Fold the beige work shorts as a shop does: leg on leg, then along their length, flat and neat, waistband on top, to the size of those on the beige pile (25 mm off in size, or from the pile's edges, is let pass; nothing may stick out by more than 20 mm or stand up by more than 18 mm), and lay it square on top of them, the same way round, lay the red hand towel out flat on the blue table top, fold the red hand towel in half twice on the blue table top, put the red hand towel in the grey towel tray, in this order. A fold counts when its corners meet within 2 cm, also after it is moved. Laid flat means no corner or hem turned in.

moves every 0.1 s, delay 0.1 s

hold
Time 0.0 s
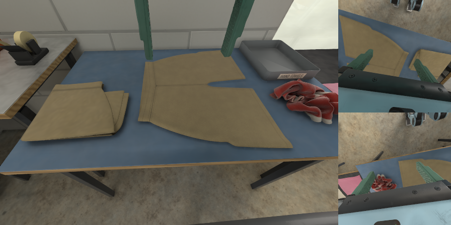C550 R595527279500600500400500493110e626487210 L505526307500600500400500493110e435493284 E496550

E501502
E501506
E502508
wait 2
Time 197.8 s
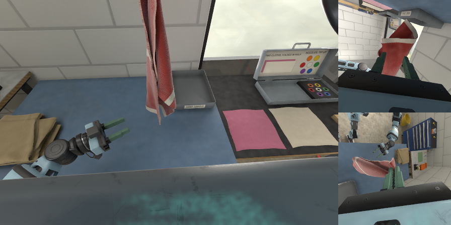C551 R491501343436571470429430487004e566507312 L458608326587500550450500587045e380605228 E496552

hold
hold
hold
hold
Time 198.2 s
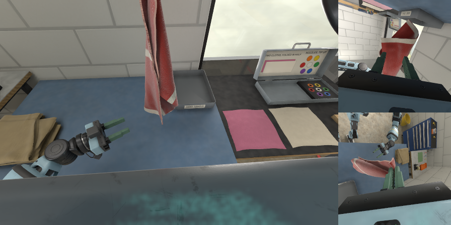C551 R491501343436571470429430487004e566507312 L458608326587500550450500587045e380605228 E496552

hold
hold
hold
hold
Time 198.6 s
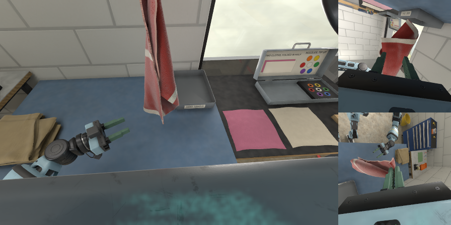C551 R491501343436571470429430487004e566507312 L458608326587500550450500587045e380605228 E496552

hold
hold
hold
hold
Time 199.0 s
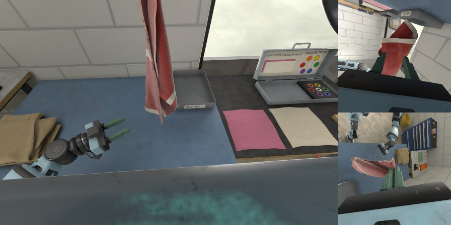C551 R491501343436571470429430487004e566507312 L458608326587500550450500587045e380605228 E496552

hold
hold
hold
hold
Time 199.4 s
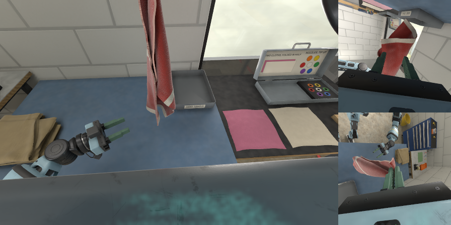C551 R491501343436571470429430487004e566507312 L458608326587500550450500587045e380605228 E496552

hold
hold
L503500495500496500503
L507500490500492500504
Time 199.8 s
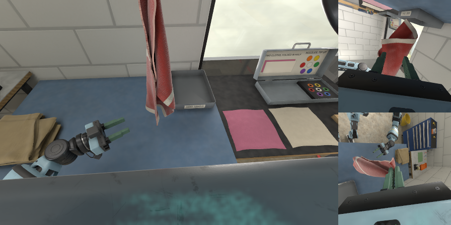C551 R491501343436571470429430487004e566507312 L458608325586500551449500586048e380605226 E496552

L510500486500489500500
L512499485500488500503
L514499485500486500500
L514498486500486500500
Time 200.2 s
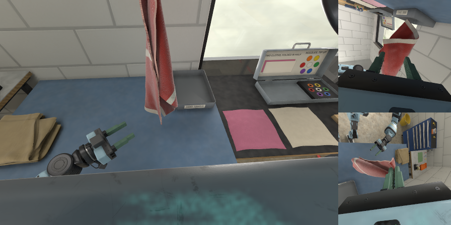C551 R491501343436571470429430487004e566507312 L463608319575500566434500575052e379604219 E496552

L509498490500491500500
hold
Le496496505
L500500501e494494508
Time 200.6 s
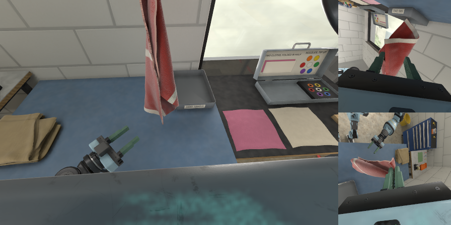C551 R491501343436571470429430487004e566507312 L466607316570500572428500570052e374600221 E496552

L500500501500500500500e491491511
Le489489514
L500500500e488486517
Le488485518
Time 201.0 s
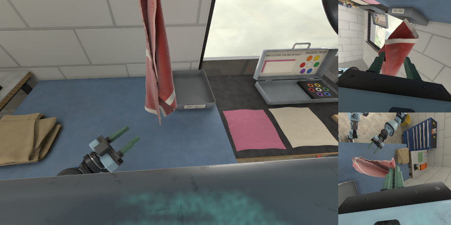C551 R491501343436571470429430487004e566507312 L466607316570500572428500570052e370595227 E496552

Le489485518
L501501499500500500503e491487517
L506499498501495500500e499497512
L512498496500489500500
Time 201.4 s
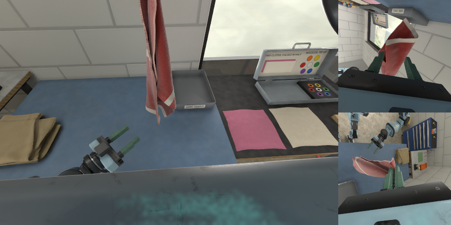C551 R491501343436571470429430487004e566507312 L466607316569500573427500569055e367590233 E496552

L517499494499485500500
L519500495499484500500
L520500497500483500500
L520499499500483501500
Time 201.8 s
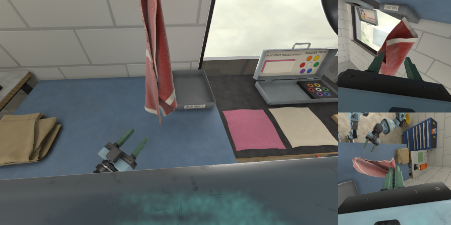C551 R491501344436571470429430487004e566507312 L473606315551500586414501551055e373599235 E496552

L520499499500485501500
L519499500500486500500
L517499501500488500500
L515498501500490500500
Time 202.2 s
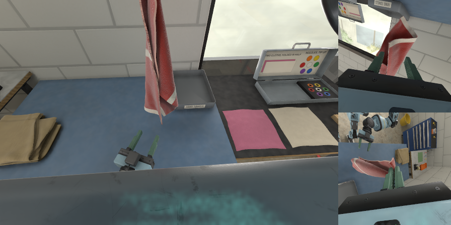C551 R491501344436571470429430487004e566507312 L482606315529500596404500529055e395616234 E496552

L511499501500493500500e524512504
Le510505506
L501500500500499500500
hold
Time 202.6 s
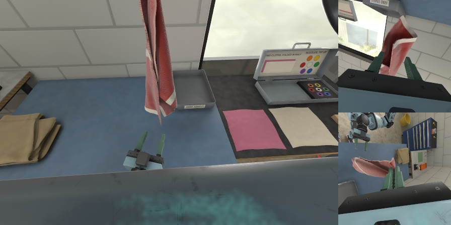C551 R491501343436571470429430487004e566507312 L485605314523500597403500523055e401619235 E496552

hold
hold
hold
hold
hold
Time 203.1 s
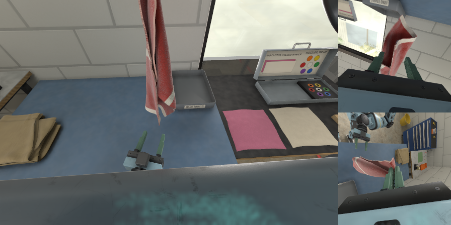C551 R491501343436571470429430487004e566507312 L485605314523500597403500523055e401619235 E496552

hold
hold
hold
hold
hold
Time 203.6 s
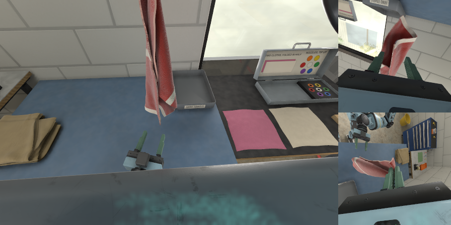C551 R491501343436571470429430487004e566507312 L485605314523500597403500523055e401619235 E496552

hold
hold
hold
hold
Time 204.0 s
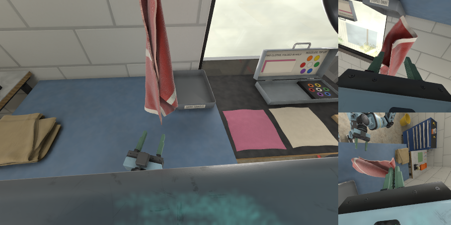C551 R491501343436571470429430487004e566507312 L485605314523500597403500523055e401619235 E496552

L501500506499499500500
L503500512497499501497
L505500517496499501500
L506500519495498501500
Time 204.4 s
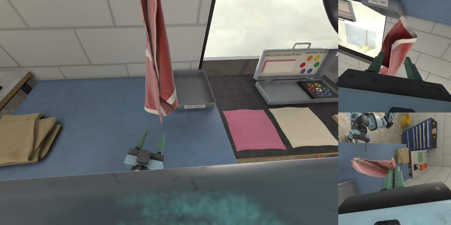C551 R491501343436571470429430487004e566507312 L486605318522503598402500522052e404619238 E496552

L506500521495498501500
L507501522495498501500
L507501521495498501500
L506501520495498501496
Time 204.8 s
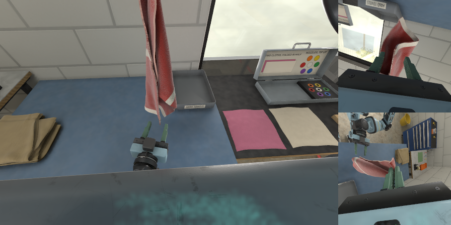C551 R491501343436571470429430487004e566507312 L489606327518510598402500519052e411621246 E496552

L505500517496498501500
L504500513497498500500
L502500507498499500500
hold
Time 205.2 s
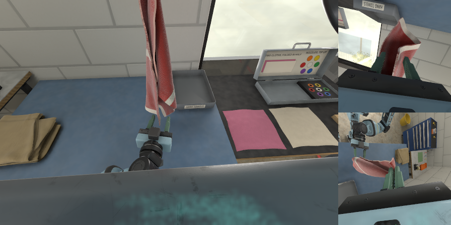C551 R491501343436571470429430487004e566507312 L490606333516515598401500516048e415621250 E496552

hold
L500500500500500500484
L500500500
hold
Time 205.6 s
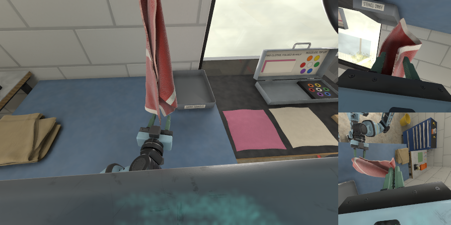C551 R491501343436571470429430487004e566507312 L491606334516515598401500516040e415621250 E496552

hold
L500500500500500500484
hold
hold
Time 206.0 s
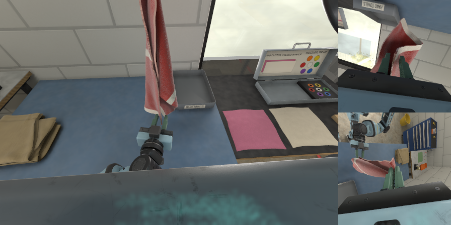C551 R491501343436571470429430487004e566507312 L491606334515515598401500516018e415621250 E496552

hold
L500500500500500500492
L500500500500500500492
L500500500500500500495
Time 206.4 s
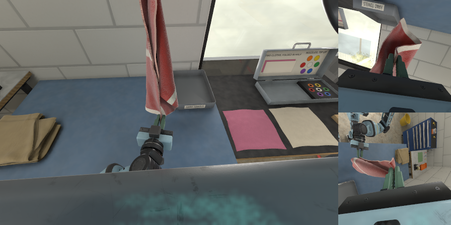C551 R491501343436571470429430487004e566507312 L491606334515515598401500516006e415621250 E496552

hold
hold
hold
hold
